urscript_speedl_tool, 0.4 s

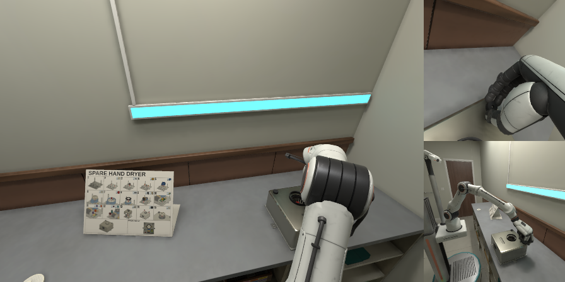R 501 635 710, 2 100 2, 69 -3 72, 14, tips 18 48 176, 33 81 177, 9 85 178, -14 61 80, -31 59 72. Base. Camera 776, 0 47 88, 100 0 0

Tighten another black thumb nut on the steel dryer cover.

speedl(in_tool([0.003, 0.000, 0.002, 0.00, -0.01, 0.36]), a=5)
rq_move(255)
set_thumb([0.000, 0.000, 0.000])
set_index([0.000, 0.000, 0.000])
set_middle([0.000, 0.000, 0.000])
set_ring([0.000, 0.000, 0.000])
set_little([0.000, 0.000, 0.000])
set_base([0.000, 0.000, 0.000])
